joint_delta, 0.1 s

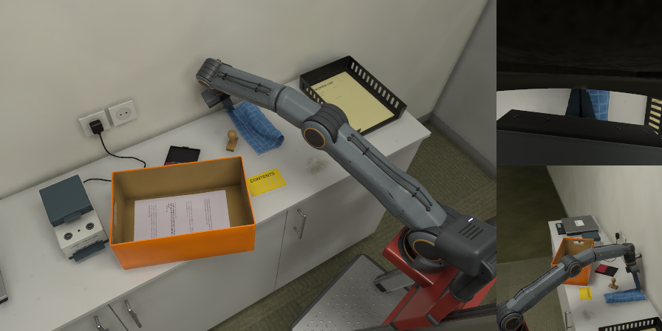R joints -8 62 38 -24 76 30, 908 3 27, 12 -39 -91, -32 -89 33, 2. Torso joints 532. Camera 46 759 1174, 43 -43 -80, -70 -72 1

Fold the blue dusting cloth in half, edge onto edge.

R500500500500500500526
